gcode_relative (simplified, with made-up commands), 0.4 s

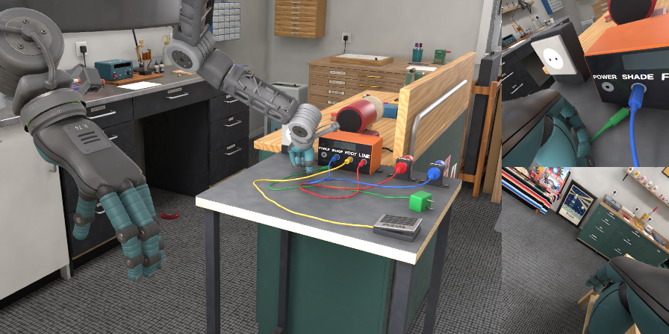R 360 -287 248, 0 0 -100, 100 0 0, 96, tips 15 -12 123, 21 106 124, 4 106 125, -13 107 122. L 85 656 -4, 13 15 -98, 75 -66 0, 0, tips 18 -39 106, 20 -50 106, 6 -44 69, -10 -42 60. Base. Camera 760 -609 508, -54 78 -33, 82 58 1

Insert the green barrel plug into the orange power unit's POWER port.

T2 G91 G1 X-36.9 Y-30.8 Z0.3
T2 M100 (thumb) 4.2 -22.1 -20.3
T2 M100 (index) 5.0 19.6 -20.8
T2 M100 (middle) 0.0 0.0 -3.2
T2 M100 (ring) 0.0 -1.5 -3.2
